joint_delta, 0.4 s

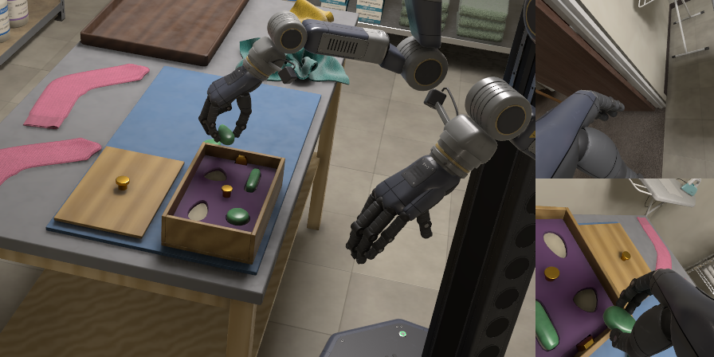R joints 26 -5 -17 106 1 -64 -5, 439 -232 123, 0 0 -100, 100 -7 0, 26, tips 15 27 124, 24 68 125, 6 68 125, -10 42 56, -22 42 51. L joints 96 40 -76 123 43 -86 6, 397 334 284, 0 0 -100, -100 0 0, 96, tips 15 12 123, 21 -106 124, 4 -106 125, -13 -107 122, -28 -104 102. Torso joints 731. Base. Camera 961 1121 1025, -34 -75 -57, -93 36 8

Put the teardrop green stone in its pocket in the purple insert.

R356645365374297412967485t502514496i499492498m500492497r500500501l500500500 L501500500500500500500500 B500500500
